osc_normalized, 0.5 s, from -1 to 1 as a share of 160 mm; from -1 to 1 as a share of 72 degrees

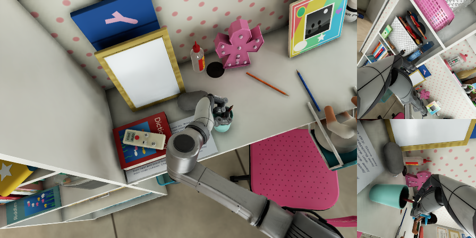R 579 -565 893, -58 -54 -61, 65 -76 6, 0, tips 18 41 122, 19 59 124, 7 49 67, -11 46 60. L 587 11 1405, -17 -97 -18, -96 12 27, 104, tips 9 10 133, 25 -112 135, 7 -113 135, -11 -113 131. Camera 493 -305 1618, 27 -23 -94, -88 -46 -14

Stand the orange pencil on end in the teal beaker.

[0.006, 0.009, 0.007, 0.000, 0.000, 0.000, 0.82, -0.015, -0.064, 0.001, -0.012, 0.071, 0.002, 0.000, -0.007, 0.047, 0.000, -0.006, 0.039, 0.000, 0.000, 0.000, 0.000, 0.000, 0.000, -1.00, 0.000, 0.000, 0.000, 0.000, 0.000, 0.000, 0.000, 0.000, 0.000, 0.000, 0.000, 0.000]
